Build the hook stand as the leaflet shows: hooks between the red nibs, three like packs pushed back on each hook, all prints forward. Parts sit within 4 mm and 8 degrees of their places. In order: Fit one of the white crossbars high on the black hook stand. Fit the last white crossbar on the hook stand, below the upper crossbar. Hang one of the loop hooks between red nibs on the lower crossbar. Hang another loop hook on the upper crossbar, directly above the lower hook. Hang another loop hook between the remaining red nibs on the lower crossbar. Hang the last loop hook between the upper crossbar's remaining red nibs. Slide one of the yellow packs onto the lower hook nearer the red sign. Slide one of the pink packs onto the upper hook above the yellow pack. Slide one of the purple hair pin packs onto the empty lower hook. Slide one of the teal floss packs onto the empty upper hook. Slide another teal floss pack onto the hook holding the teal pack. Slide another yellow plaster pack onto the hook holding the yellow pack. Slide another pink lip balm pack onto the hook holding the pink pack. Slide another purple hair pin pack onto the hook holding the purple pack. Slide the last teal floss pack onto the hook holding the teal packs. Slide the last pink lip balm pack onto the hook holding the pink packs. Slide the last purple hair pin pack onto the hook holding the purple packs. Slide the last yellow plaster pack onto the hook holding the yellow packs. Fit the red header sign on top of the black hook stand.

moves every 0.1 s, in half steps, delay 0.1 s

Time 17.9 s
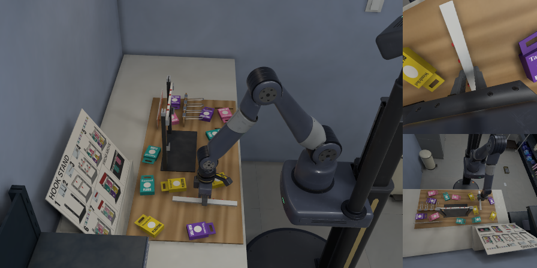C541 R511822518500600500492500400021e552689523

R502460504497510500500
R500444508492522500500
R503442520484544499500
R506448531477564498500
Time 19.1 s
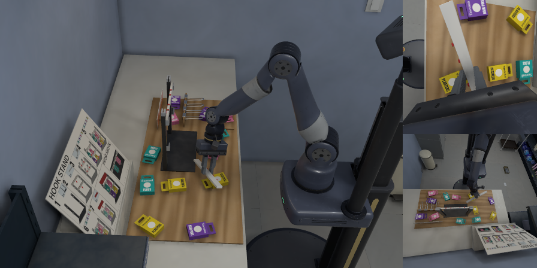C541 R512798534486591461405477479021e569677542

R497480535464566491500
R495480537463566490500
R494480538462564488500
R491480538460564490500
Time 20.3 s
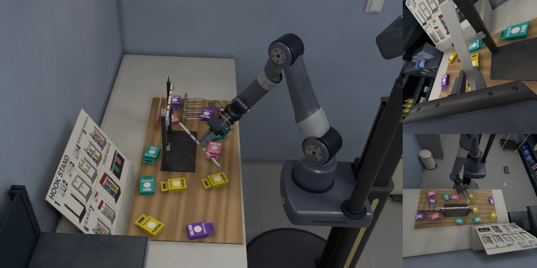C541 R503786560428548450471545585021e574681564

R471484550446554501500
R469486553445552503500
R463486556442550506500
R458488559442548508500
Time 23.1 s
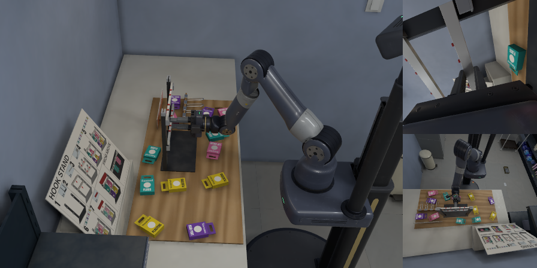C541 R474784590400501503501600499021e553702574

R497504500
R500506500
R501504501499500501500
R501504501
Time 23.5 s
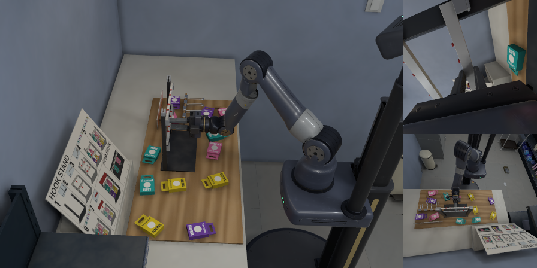C541 R473785590400501503501600498021e552703574

R501506501503500500500
R500508500
R501508499
R501510499
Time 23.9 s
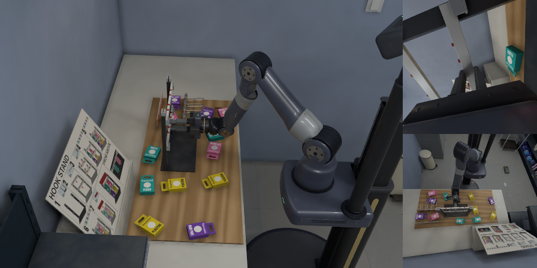C541 R473786590400501503501600499021e552704575

R501510499
R501508499
R501508499503500500500
R501506499503500500513
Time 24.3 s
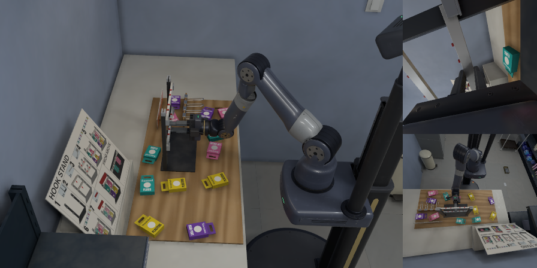C541 R473789590400501503501600499021e551706575

hold
R503500500
hold
hold
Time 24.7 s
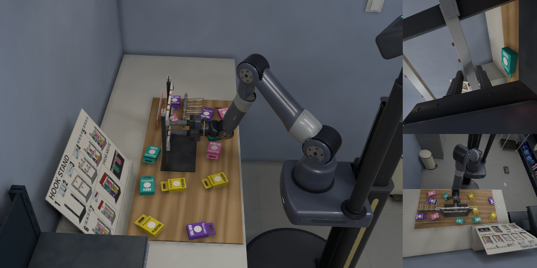C541 R473790590400501503501600500034e550707575

hold
R510498498
R523498499
R545498507507498498500
R563498521518494493500
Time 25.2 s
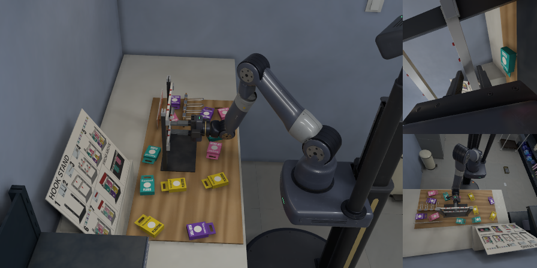C541 R475790590400501503501600500034e551707576

R562500557535486484500
R549502591550478479500
R538504608560474475500
R527506608564474470500
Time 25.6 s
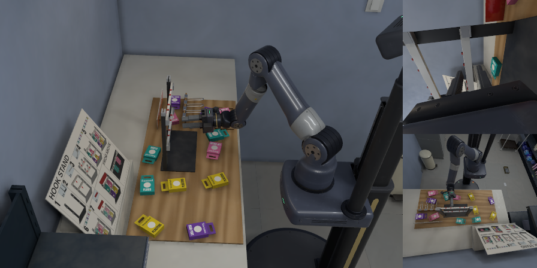C541 R487790602401512494510596525034e563702586

R518510606566474469500
R514512604566474472500
R512514603566474472500
R510516606566474472500
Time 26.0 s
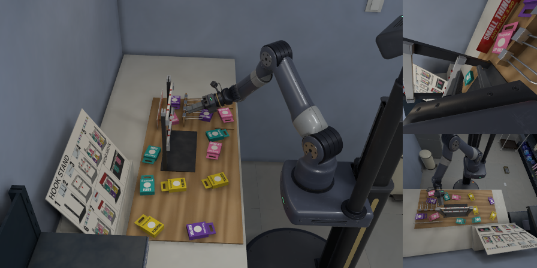C541 R491792625408537487518570569034e573701592

R507522609563474472500
R505528610563476472500
R504538600555480475500
R503542581542484482500
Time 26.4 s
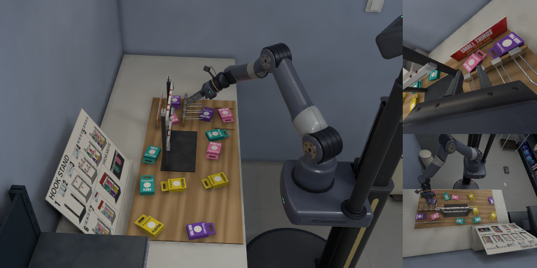C541 R493797650421561493511525596034e573707597

R503540547527490489500
R500530520515496493500
R500514503
R500504497503500500500
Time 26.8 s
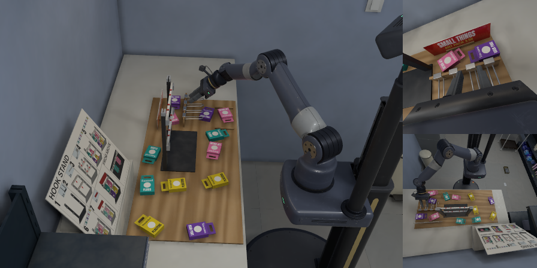C541 R493806662428569501503501600034e571716602

hold
hold
hold
hold
hold
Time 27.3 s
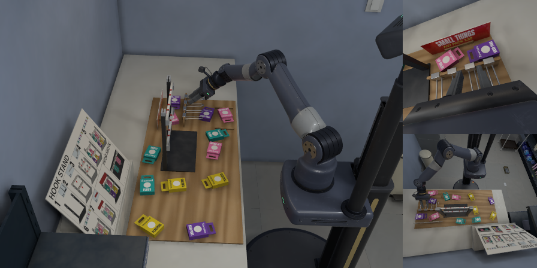C541 R493806662428569502503501600034e571716601

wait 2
R503512497
R503526497500498500500
R503532497
R501530499
R501522499
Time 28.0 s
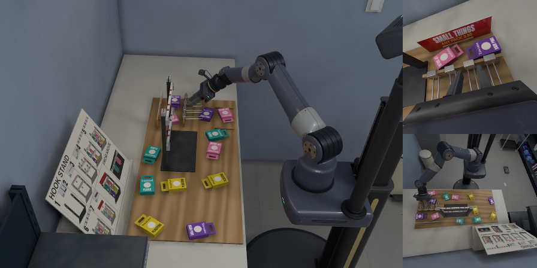C541 R493811662428569501502501600034e570719603

R501514499
hold
hold
R501498499500500500466
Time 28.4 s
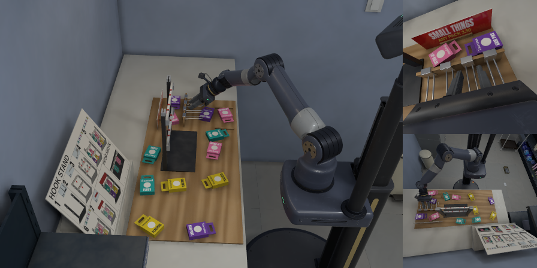C541 R493815662428569501502501600034e570721604

hold
hold
hold
hold
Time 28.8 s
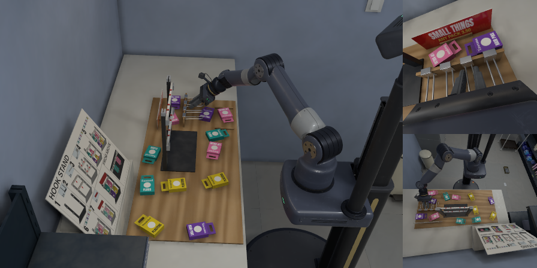C541 R493815662428569501502501600018e570721604

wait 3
R501494499
R501488499
R501478499500500500500
R500470497
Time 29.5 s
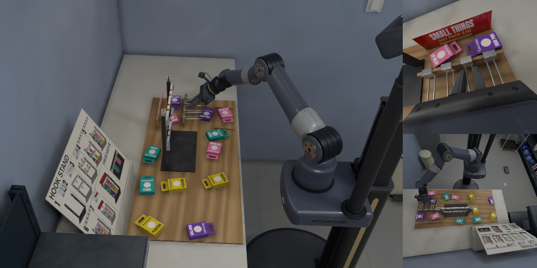C541 R493813662428569501502501600018e570721603

R501458493
R501448482
R500434450
R499428417501500499500
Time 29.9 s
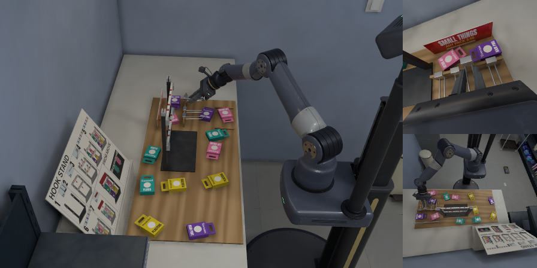C541 R493804659428569501503501600018e571714601

R498432395
R496444386500500497500
R492456384
R487460380
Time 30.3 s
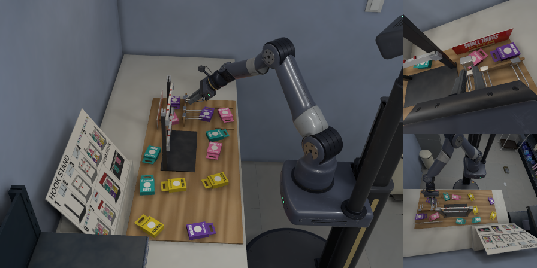C541 R492789633429570502503500600018e573691582

R483468382499500499500
R477474385
R469484402500498497500
R463494420
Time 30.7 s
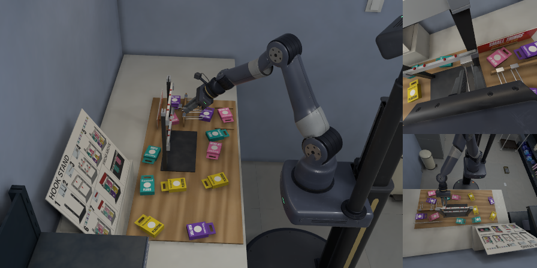C541 R488784611430571502503500600018e574683570

R466502451
R474506478
R486504495
hold
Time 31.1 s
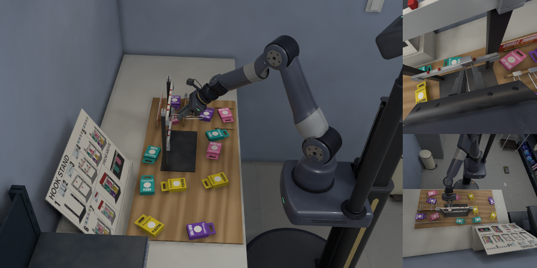C541 R481785602430572502503500600018e570682564

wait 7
R503500500
hold
hold
hold
R499500501500502503500
R494502503500502506500
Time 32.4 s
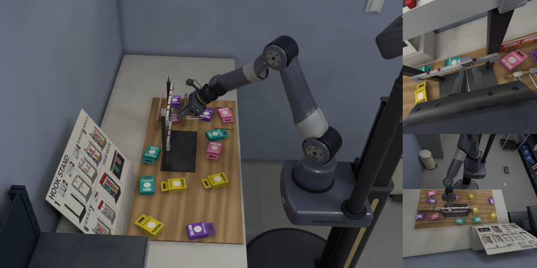C541 R481785602430572502503500600018e570683564

R493504502
R494506500500500503500
R496506499
R499508499
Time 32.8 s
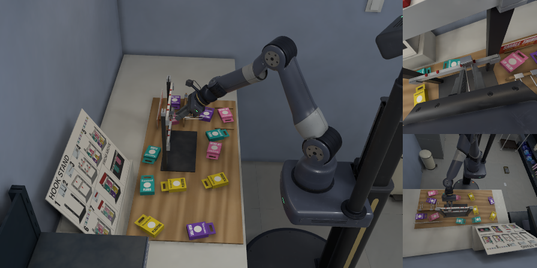C541 R480786603428570502504500600018e569684565

R500508500
R503510500
R503510500
R501510499
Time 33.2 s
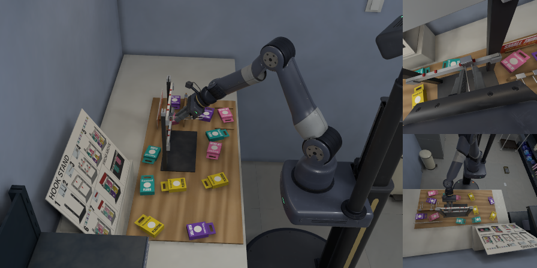C541 R479788603428569502503500600018e568685566

R501510499
R501510499
R501508501500500500512
R501504501
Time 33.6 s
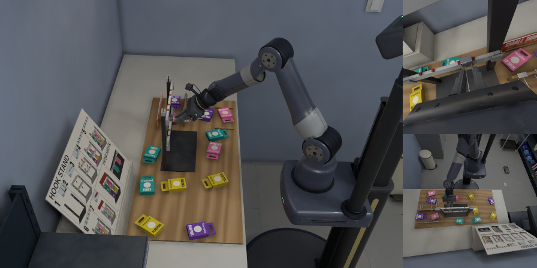C541 R479791603428569502503500600018e566686567

hold
hold
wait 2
R507492498
R516484498
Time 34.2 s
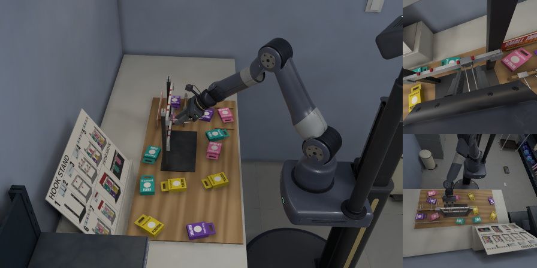C541 R479791603428569502503500600030e566687567

R528472502
R540466513500500500503
R544478553
R542500595
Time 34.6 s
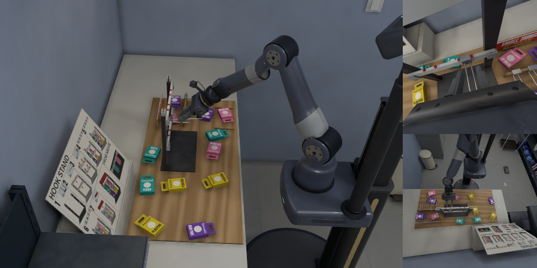C541 R485786604428569503504500600032e571683566

R530522614500498500500
R520536616
R513548614
R510554609
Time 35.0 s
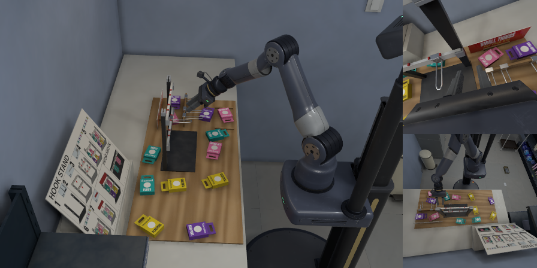C541 R491790627428569502503500600033e573690579

R506556592
R506554569
R502544541
R500530517
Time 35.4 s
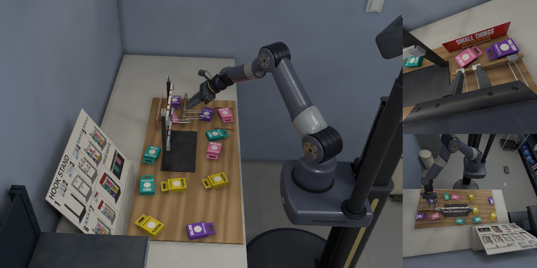C541 R493802647428569501502501600033e571705594

R502514504
hold
hold
hold
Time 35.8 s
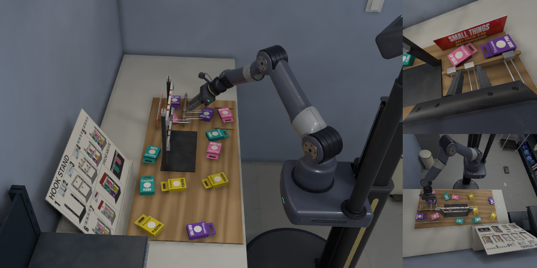C541 R493807649428569502503500600033e570708596

hold
hold
hold
R500498497
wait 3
R501510499
R501524499
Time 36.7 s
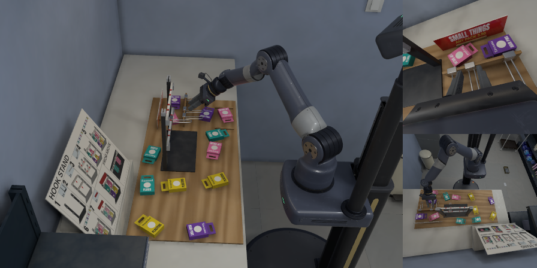C541 R493807649428569502503500600033e570708596

R500532500
R500530500
R501522499
R501512499
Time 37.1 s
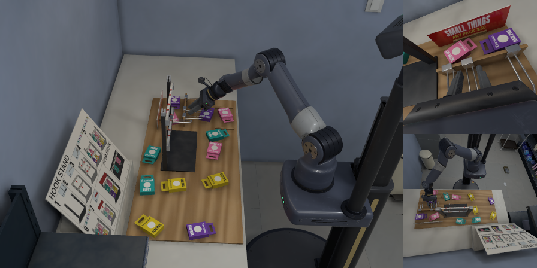C541 R493814649428569502503500600033e569712598

R501504499
hold
hold
R501498499500500500467
hold
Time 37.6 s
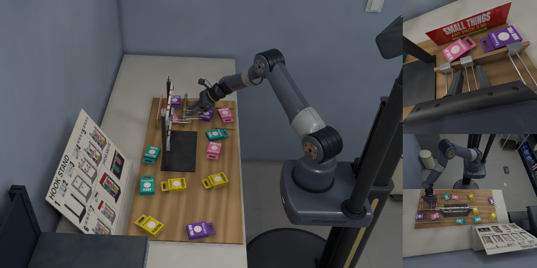C541 R493815649428569502503500600033e568714598

hold
hold
hold
hold
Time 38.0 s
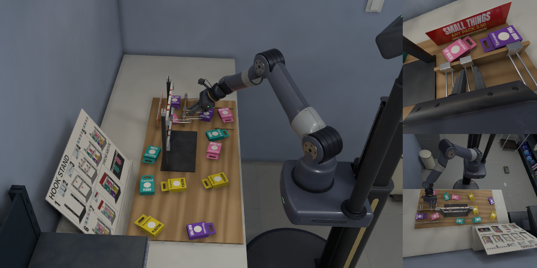C541 R493815649428569502503500600018e568714598

R501494499
R501486499
R501476499
R500466497
R501448493
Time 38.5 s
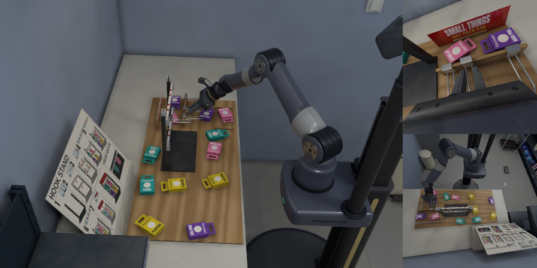C541 R493811649428569502503500600018e569711597

R501428482
R502406460
R501392438500500497500
R501390424
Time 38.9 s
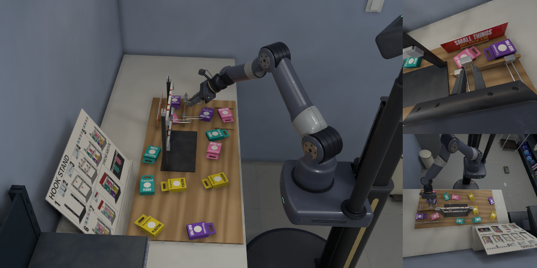C541 R493797645428569502503500600018e572701591

R499392417
R495398412
R492402410
R488404406500500497500
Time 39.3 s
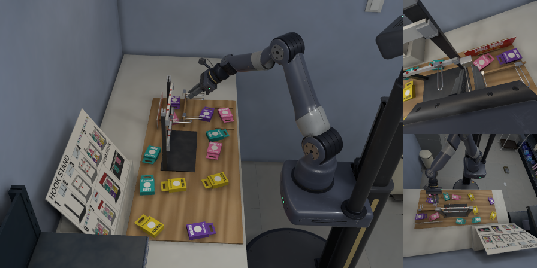C541 R492774628429570502503500600018e578683574

R481410407
R467428416
R459446427499498499500
R461472454
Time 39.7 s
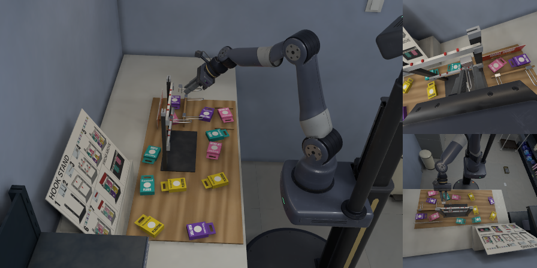C541 R488755609430571503504499600018e584673557

R468494481
R482502496
hold
hold
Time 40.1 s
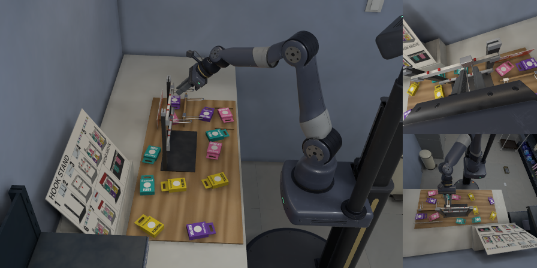C541 R481752602430572502503500600018e582673555

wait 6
R503500500
hold
hold
hold
R499500501500500503500
R493500502499502504500
